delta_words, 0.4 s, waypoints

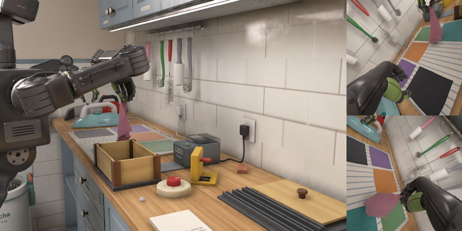R -213 184 1476, 28 96 5, 34 -14 93, 0, tips 16 46 121, 21 57 125, 4 57 124, -12 53 122, -28 55 110. L -442 216 1755, 4 100 1, -100 4 5, 30, tips 15 -24 124, 21 -69 125, 4 -70 125, -12 -70 122, -28 -72 109. Base. Camera 406, 0 17 99, 100 1 0

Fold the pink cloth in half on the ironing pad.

R left 40 down 1 away 24 cw 1t501511495i499490496m500499499r500501500l500500500 L right 0 tipaway 0 close 1t500500500i500500500m500500500r500499500l500500500 B500500500
